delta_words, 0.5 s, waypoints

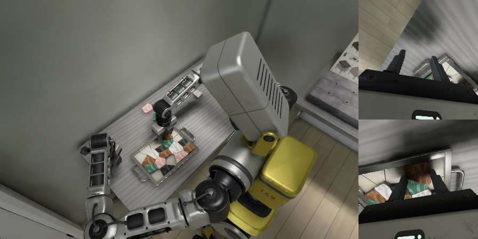R -65 927 561, 0 100 0, 72 0 69, 53. L -267 884 378, 0 100 -1, 33 0 94, 59. Base. Camera 1766, 0 82 58, 100 0 0

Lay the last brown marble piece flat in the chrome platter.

R down 1 tipaway 0 open 15
